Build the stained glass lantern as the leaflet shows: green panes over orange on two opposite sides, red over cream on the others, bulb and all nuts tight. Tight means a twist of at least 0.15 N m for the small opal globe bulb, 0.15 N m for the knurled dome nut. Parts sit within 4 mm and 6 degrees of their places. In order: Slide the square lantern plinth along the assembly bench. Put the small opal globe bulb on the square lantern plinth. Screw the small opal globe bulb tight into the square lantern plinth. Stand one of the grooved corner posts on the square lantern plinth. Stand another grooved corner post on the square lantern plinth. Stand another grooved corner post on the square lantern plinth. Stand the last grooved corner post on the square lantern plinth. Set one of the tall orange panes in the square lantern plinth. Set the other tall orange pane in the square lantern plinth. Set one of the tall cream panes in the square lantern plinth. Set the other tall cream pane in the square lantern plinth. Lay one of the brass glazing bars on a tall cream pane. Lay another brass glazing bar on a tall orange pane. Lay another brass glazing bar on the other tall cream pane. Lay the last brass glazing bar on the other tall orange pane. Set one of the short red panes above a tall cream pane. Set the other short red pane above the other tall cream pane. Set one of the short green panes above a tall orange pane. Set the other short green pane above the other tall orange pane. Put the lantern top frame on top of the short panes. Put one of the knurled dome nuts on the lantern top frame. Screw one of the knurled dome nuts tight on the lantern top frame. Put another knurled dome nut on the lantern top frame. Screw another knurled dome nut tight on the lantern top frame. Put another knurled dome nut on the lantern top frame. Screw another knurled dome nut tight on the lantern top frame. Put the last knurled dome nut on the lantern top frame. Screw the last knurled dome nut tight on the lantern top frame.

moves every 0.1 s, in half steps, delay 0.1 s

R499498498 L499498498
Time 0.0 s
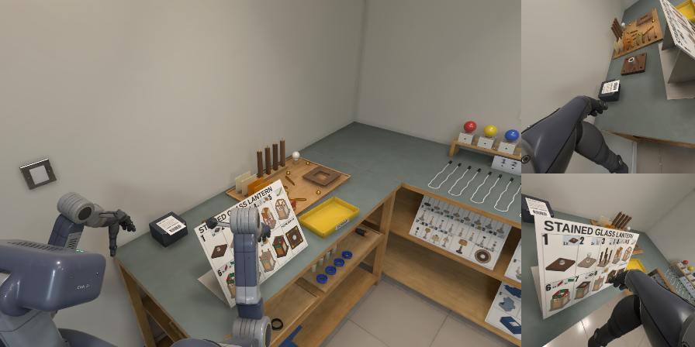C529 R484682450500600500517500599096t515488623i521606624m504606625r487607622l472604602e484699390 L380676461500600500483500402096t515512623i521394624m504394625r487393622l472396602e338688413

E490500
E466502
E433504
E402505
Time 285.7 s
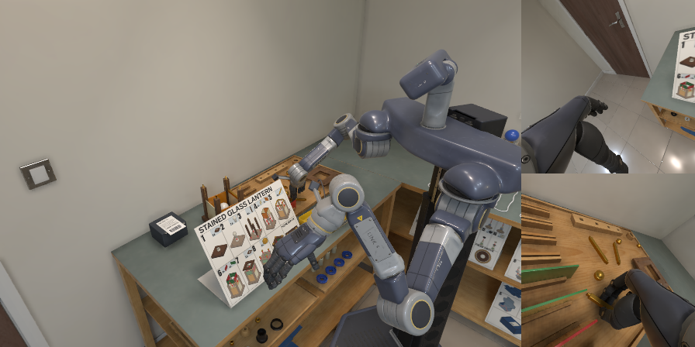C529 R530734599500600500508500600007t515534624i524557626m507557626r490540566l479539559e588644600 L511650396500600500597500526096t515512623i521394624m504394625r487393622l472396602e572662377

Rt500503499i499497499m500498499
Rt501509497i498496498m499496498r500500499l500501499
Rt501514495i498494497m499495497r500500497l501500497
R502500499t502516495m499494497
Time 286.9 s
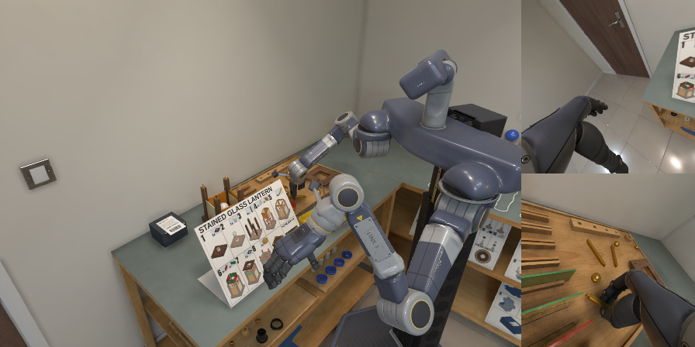C529 R530729599500600500508500600004t515536624i524555626m507555625r490541558l479540553e590642601 L511650396500600500597500526096t515512623i521394624m504394625r487393622l472396602e572662377

R494428495500498500500r500501498l500501499e506454505
R485434489500496500500e494464502
R465434478500490500500e477470502
R443432464500484500500r499501499l500501499e456470496 Le500498500
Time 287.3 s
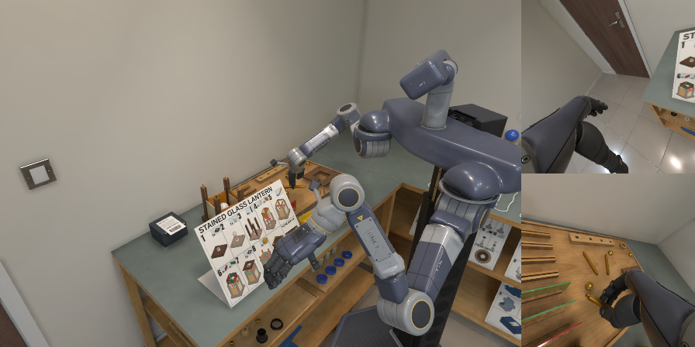C529 R527713597500600500506500600004t515536624i524555626m507555625r490542556l478541552e591632602 L511650396500600500597500526096t515512623i521394624m504394625r487393622l472396602e572662377

R428432452500480500500e437470493
R419434447501478502500e429474489
R414438443501476502500e421478481
R411442442503476501500e418480476
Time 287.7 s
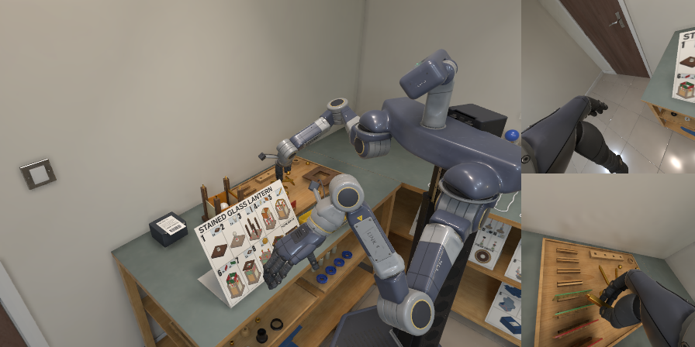C529 R510699586499600501490499600004t515536624i524555626m507555625r490542556l478542551e579626600 L511650396500600500597500526096t515512623i521394624m504394625r487393622l472396602e573662377

R410446441503476501500e421484474
R410450441501474502500e425484469
R407456440501474502500e426482464
R406458438501474502500e423486456
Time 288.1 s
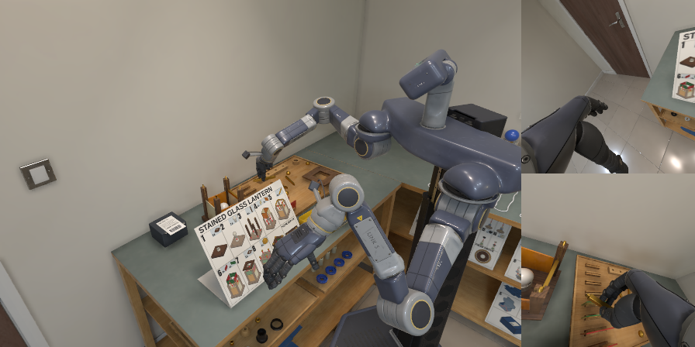C529 R493689575499600502474498596004t515536624i524555626m507555625r490542556l478542551e562622594 L511650396500600500597500526096t515512623i521394624m504394625r487393622l472396602e572662377

R405462437501474502500e425494452
R405468437501474502500e431496450
R410478441501474502500e434502446
R416488446501476502500e442504448
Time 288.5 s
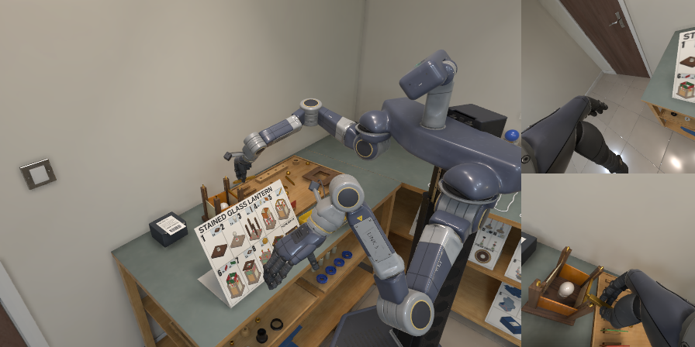C529 R469681559498600502453497588004t515536624i524555626m507555625r490542556l478542551e546619584 L511650396500600500597500526096t515512623i521394624m504394625r487393622l472396602e573662377

R433504456501482502500
R454518469501488502500
R477526484501494502500
R492526496501496502500
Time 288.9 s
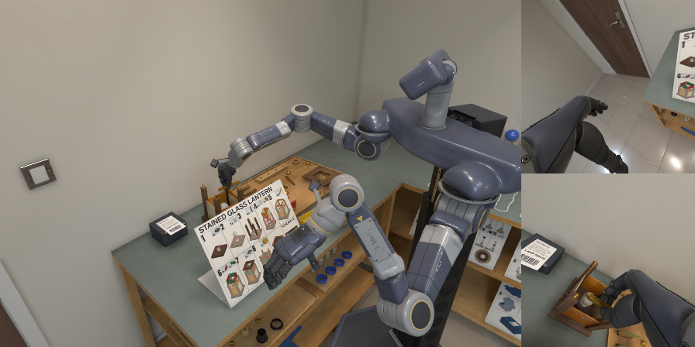C529 R455683550498600503442497582004t515536624i524555626m507555625r490542556l478542551e536621574 L511650396500600500597500526096t515512623i521394624m504394625r487393622l472396602e573662377

R501516502
hold
R504498499
hold
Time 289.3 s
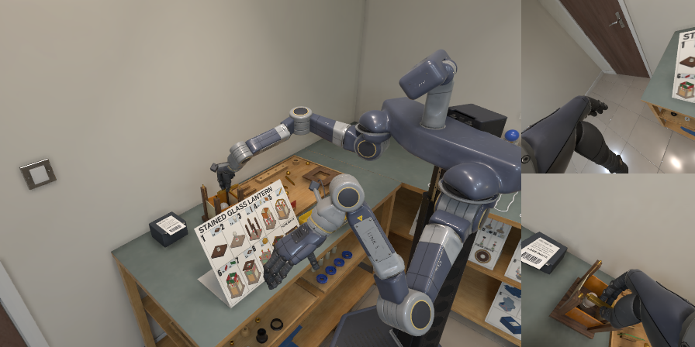C529 R455686550498600503441496581004t515536624i524555626m507555625r490542556l478542551e535624573 L511650396500600500597500526096t515512623i521394624m504394625r487393622l472396602e573662377

hold
hold
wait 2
R502506499501502502500
R500512500502504503500
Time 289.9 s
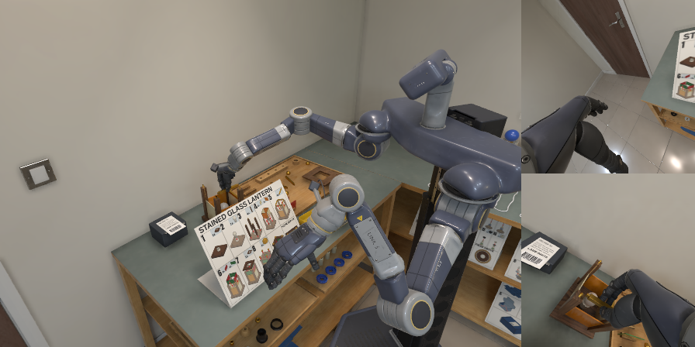C529 R455686550498600503442496581004t515536624i524555626m507555625r490542556l478542551e535624573 L511650396500600500597500526096t515512623i521394624m504394625r487393622l472396602e573662377

R500516500
R503516501
R504514499
R504512499e497500495
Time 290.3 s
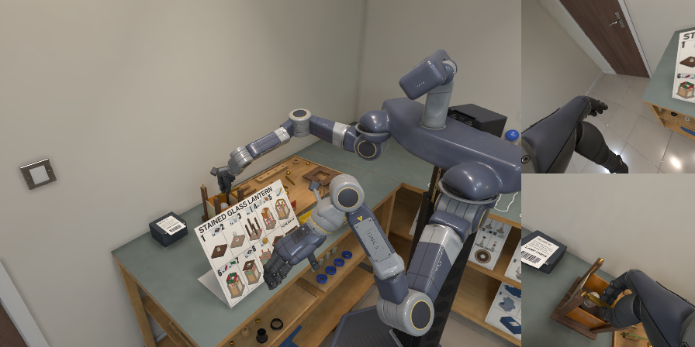C529 R454690550497600504443494582004t515536624i524555626m507555625r490542556l478542551e534626573 L511650396500600500597500526096t515512623i521394624m504394625r487393622l472396602e573662377

Re495496493
R502500499
hold
hold
R503518501
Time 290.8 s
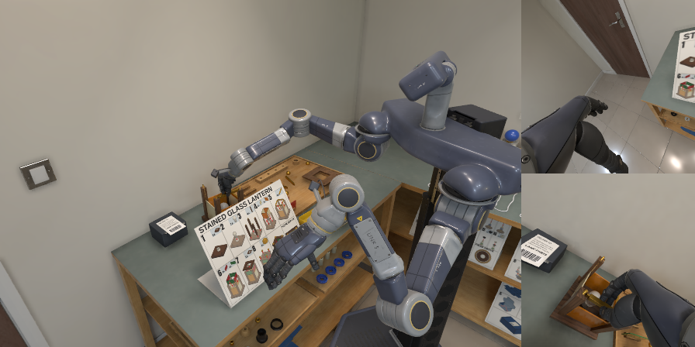C529 R454691550496600504443494582004t515536624i524555626m507555625r490542556l478542551e534626572 L511650396500600500597500526096t515512623i521394624m504394625r487393622l472396602e572662377

R502538499
R502552499
R502556499
R503546501
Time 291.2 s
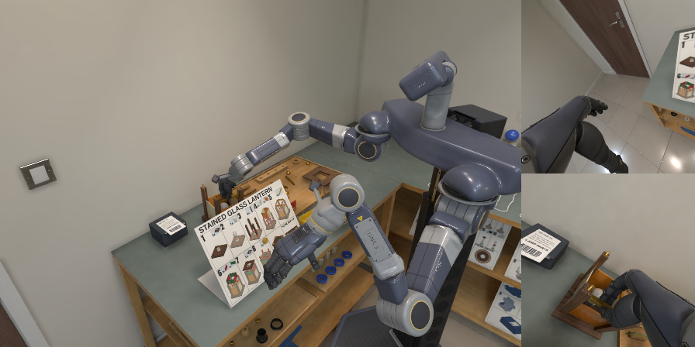C529 R454699550497600504443495582004t515536624i524555626m507555625r490542556l478542551e534630572 L511650396500600500597500526096t515512623i521394624m504394625r487393622l472396602e572662377

R503530501
R504514499
Re497496495
R503500501
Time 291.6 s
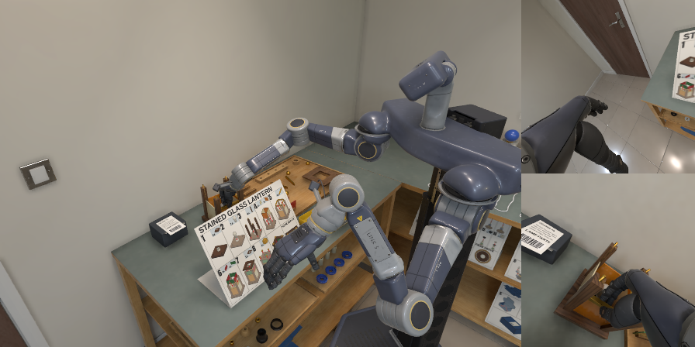C529 R454706550496600504443494582004t515536624i524555626m507555625r490542556l478542551e533635571 L511650396500600500597500526096t515512623i521394624m504394625r487393622l472396602e572662377

hold
Rt502512496i499495498m499495498
R502498499t501504499i500498499m500498499
Rt500499500i500501500m500501500
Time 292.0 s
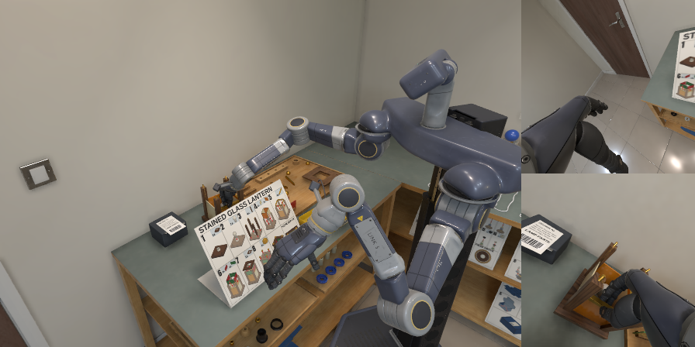C529 R455706550496600504443494582004t515536624i524555626m507555625r490542556l478542551e533634571 L511650396500600500597500526096t515512623i521394624m504394625r487393622l472396602e573662377

Rt500498500i500502500m500502500
R503494501t500497500i500503500m500503500
R503478501t500496500i500504500m500504500
R503458501t500496500i499506500m500505500r500500503l501498504
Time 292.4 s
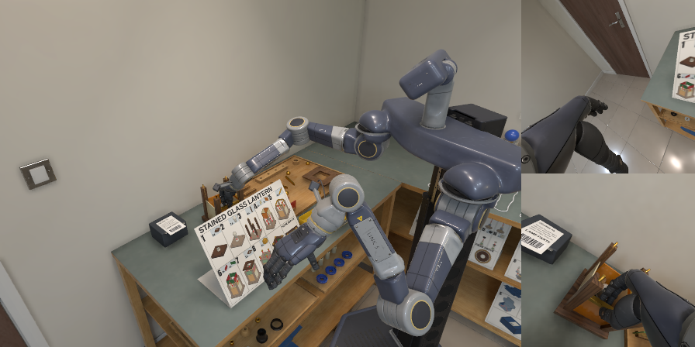C529 R454706550497600504443494582009t515533624i525557626m507558625r490542556l478542551e533634571 L511650396500600500597500526096t515512623i521394624m504394625r487393622l472396602e573662377

R504436502t500498500r500499504l500499503
R506422505500504500500t500499500i499504500m499504500r500498507l501498506e502462503
R517428517500508500500t500499500r500500504l500499503e508460509
R528442534499514498500r500500504l500500503e517470517
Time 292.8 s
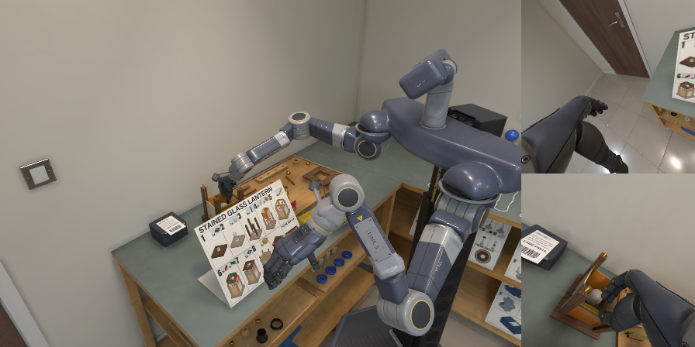C529 R455694551496600505444494583018t515530624i524563626m507563625r490541560l478540555e534628573 L511650396500600500597500526096t515512623i521394624m504394625r487393622l472396602e573661377

R544462560497524499500r500500502l500500502e532478532
R555478579498532501500r500500502l501499502
R567498593497536499500r500500502l501500501
R570512598497538499500l501500501
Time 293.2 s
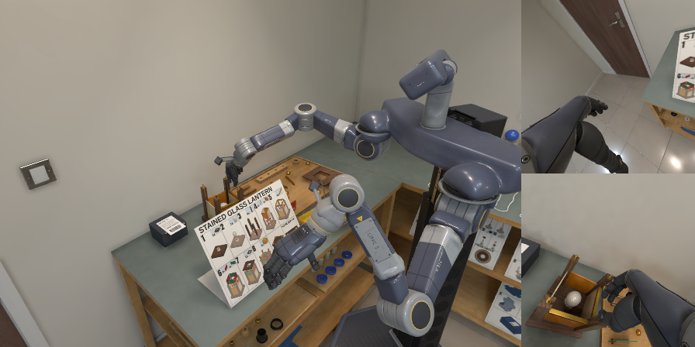C529 R463685563497600504459495591020t515529624i523564626m506564625r490541564l478539558e541622580 L511650396500600500597500526096t515512623i521394624m504394625r487393622l472396602e573662377

R571524599497540499500r500499501e548508537
R570530598499540498500e547510533
R569536596499538498500e545516530
R569542593497538499500e543522526
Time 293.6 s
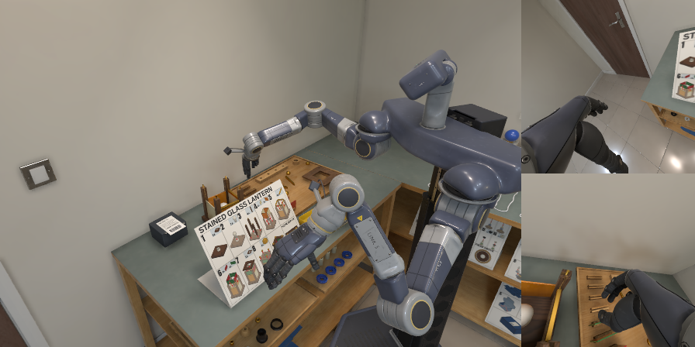C529 R476689582498600502484497599020t515529624i523564626m506564625r490541566l479539559e553624589 L511650396500600500597500526096t515512623i521394624m504394625r487393622l472396602e572662377

R569546593498538501500e543526524
R567548593500538500500e534530518
R565550591499538498500e531530513
R564554589499536498500
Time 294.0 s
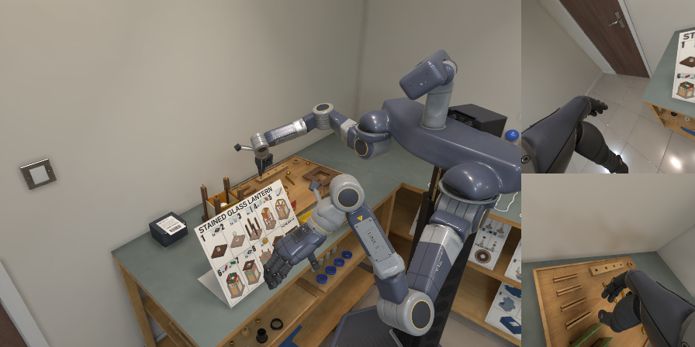C529 R492700606499600501517499599020t515529624i523564626m506565625r490540566l479539559e563629595 L511650396500600500597500526096t515512623i521394624m504394625r487393622l472396602e572662377

R565558587499534498500
R561560582500534500500
R551556570500528500500
R539550553500522500500e498528497
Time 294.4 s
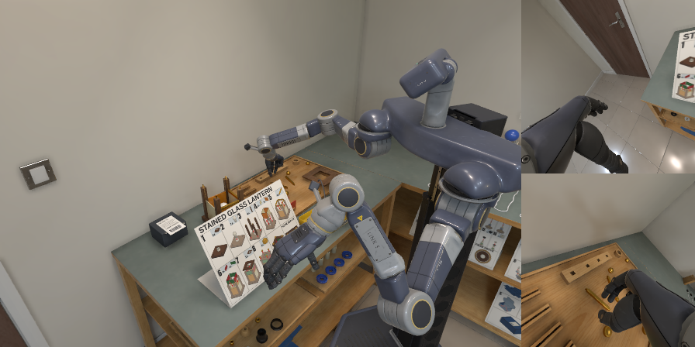C529 R506713626500600500543500590020t515529624i523564626m506565625r490540566l479539559e569638597 L511650396500600500597500526096t515512623i521394624m504394625r487393622l472396602e573662377

R525540529502514499500
R512530511
R505516504
hold
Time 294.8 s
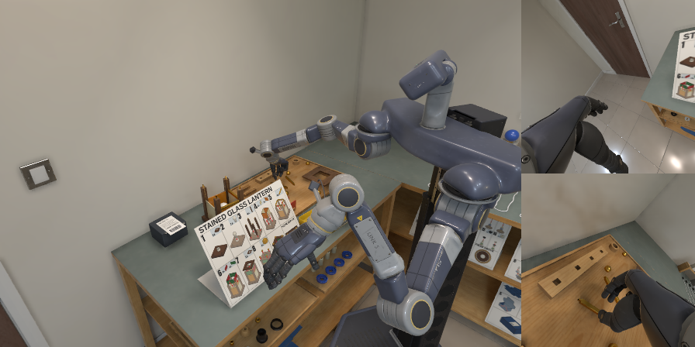C529 R511723634501600500553500585020t515529624i523564626m506565625r490540566l479539559e569643596 L511650396500600500597500526096t515512623i521394624m504394625r487393622l472396602e572662377

hold
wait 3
R501496497
hold
hold
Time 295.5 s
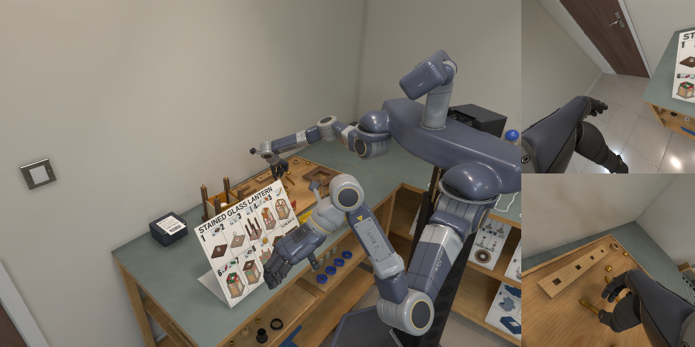C529 R511724634501600500552499585020t515529624i523564626m506565625r490540566l479539559e568644596 L511650396500600500597500526096t515512623i521394624m504394625r487393622l472396602e572662377

R502498499
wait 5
R502512499
R503528498499502503500
R503538498
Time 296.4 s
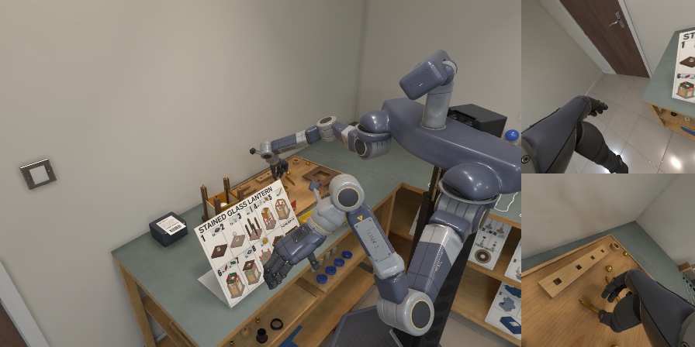C529 R511725634501600500552500585020t515529624i523564626m506565625r490540566l479539559e568644596 L511650396500600500597500526096t515512623i521394624m504394625r487393622l472396602e572662377

R504540499t500505500i500495500m500495500
R502532499i500494500
R502522499t500505500i500494500m500495500
R502510499t500505500i500494500m500494500
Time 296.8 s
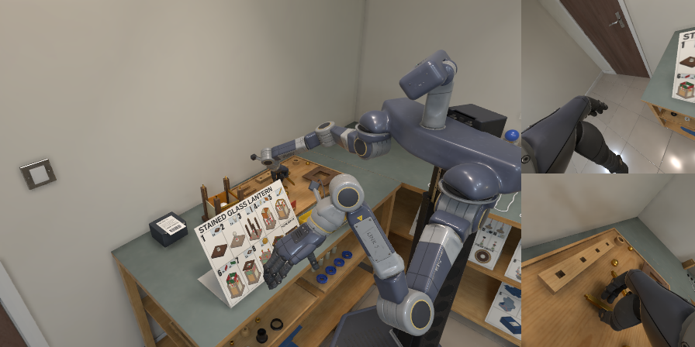C529 R511733634500600500553500585013t515533625i524560626m506561626r490540566l479539559e567650594 L511650396500600500597500526096t515512623i521394624m504394625r487393622l472396602e572662377

Rt500505500i500494500m500495500
Rt500505500i500494500m500494500
Rt500504499i500497499m500498499
Rt501510497i499496498m500497498r500500499l500500499
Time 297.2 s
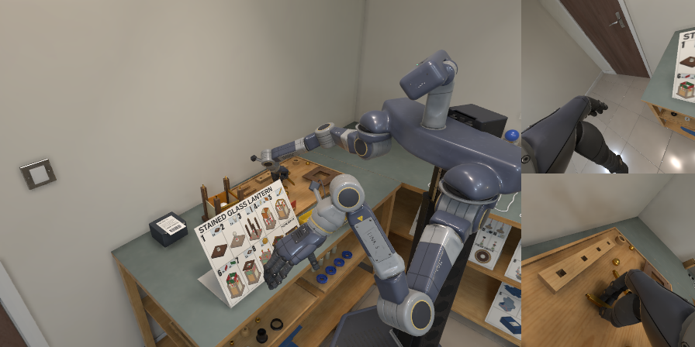C529 R511734634500600500553500585006t515535625i524555627m506556626r490540566l479539559e566651594 L511650396500600500597500526096t515512623i521394624m504394625r487393622l472396602e572662377

Rt501515494i498494496m500495496r500500497l500500497
Rt502517494i498492497m499494497
Ri498491497m499492496r500500497
Rm499492497r500500497l501501498
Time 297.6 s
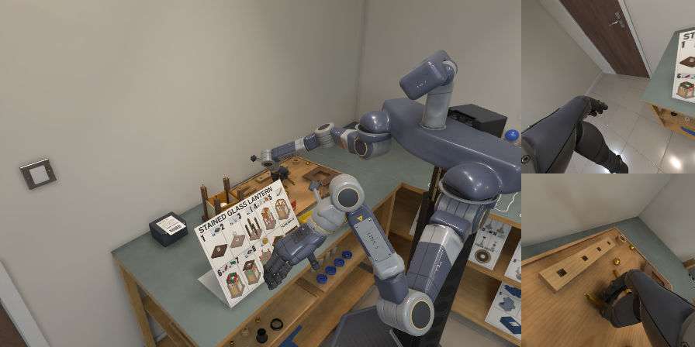C529 R511735634499600500553500585004t515536624i524555626m506556625r490540563l479539557e566651594 L511650396500600500597500526096t515512623i521394624m504394625r487393622l472396602e572662377

Rl501501498
R503498498r500500497l501501498
R502482496500498500500r500501497l500500498e501484504
R498462494500494500500e504472509
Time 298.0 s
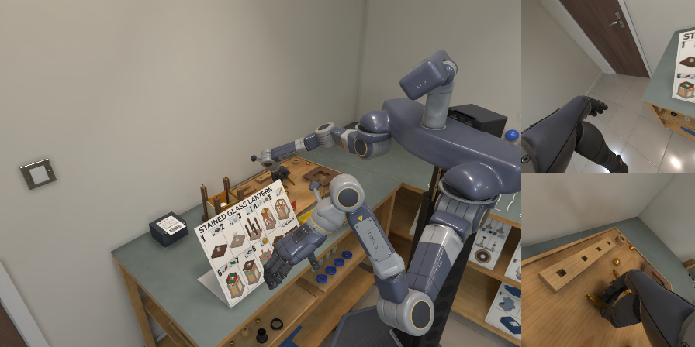C529 R511734634500600500553500585004t515536625i524555626m506556626r490540560l479540554e567651594 L511650396500600500597500526096t515512623i521394624m504394625r487393622l472396602e572662377

R485442481500482500500r500501497l500500498e514462513
R471432464498466501500e515458514
R454426447500450500500e515454511
R443424435500438500500r500501499l500501499e511450509
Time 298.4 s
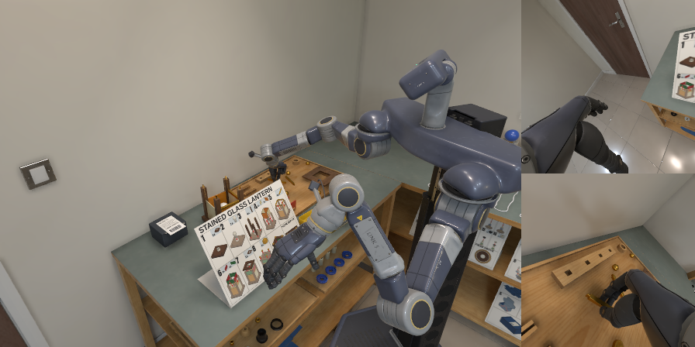C529 R507724630499600499540501592004t515536625i524555626m506556626r490541557l479540552e569643597 L511650396500600500597500526096t515512623i521394624m504394625r487393622l472396602e573662377

R437430430499432503500e505450507
R437436430499430503500e501454504
R438440428498430501500
R438442428498432501500
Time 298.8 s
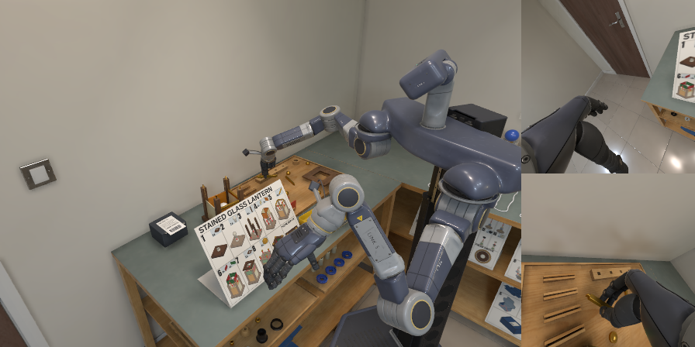C529 R494709615499600500491500600004t515536625i524555626m506556626r490542556l478541551e571632598 L511650396500600500597500526096t515512623i521394624m504394625r487393622l472396602e572662377

R437444430499432503500e493472497
R435448428499430503500e489472495
R435452428501430502500
R437454430501430504500
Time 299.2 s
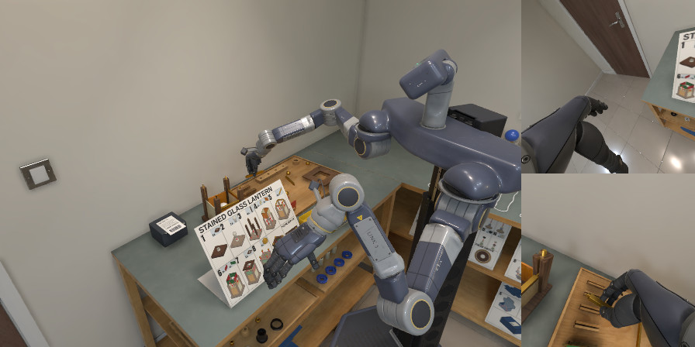C529 R479697599499600499442501581004t515536625i524555626m506556626r490542556l478541551e570625598 L511650396500600500597500526096t515512623i521394624m504394625r487393622l472396602e572662377

R437456430501430504500
R438458431499432503500e468498488
R438462428501432502500e464504486
R437464430502430503500e453516481
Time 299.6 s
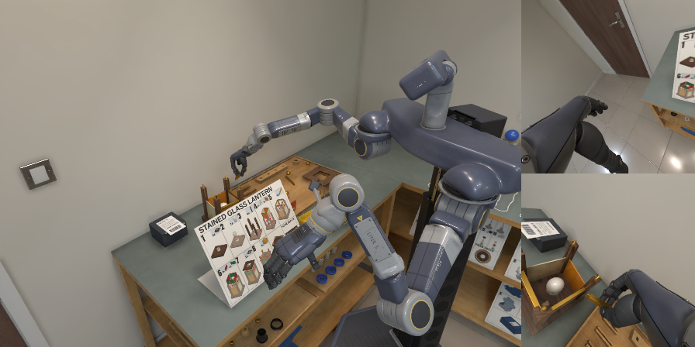C529 R465688583498600498408499540004t515536625i524555626m506556626r490542556l478541551e566624596 L511650396500600500597500526096t515512623i521394624m504394625r487393622l472396602e572662377

R437468430499430503500e447528476
R437474430499430503500e434536468
R437482430502430503500
R439490430502432503500
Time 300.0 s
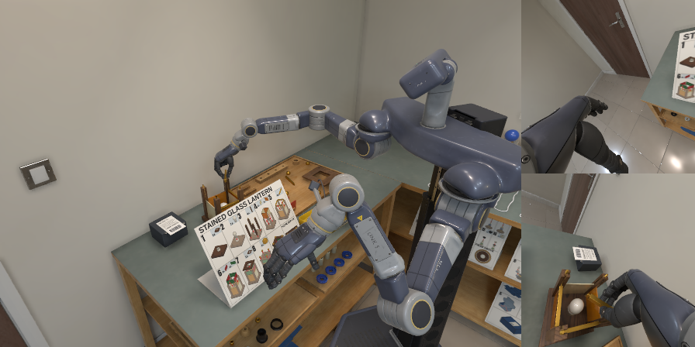C529 R451681567498600497401498488004t515536625i524555626m506556626r490542556l478541551e554629590 L511650396500600500597500526096t515512623i521394624m504394625r487393622l472396602e573661377

R449504440502440503500
R460520452502454503500
R478526472502472503500
R494526487502486503500
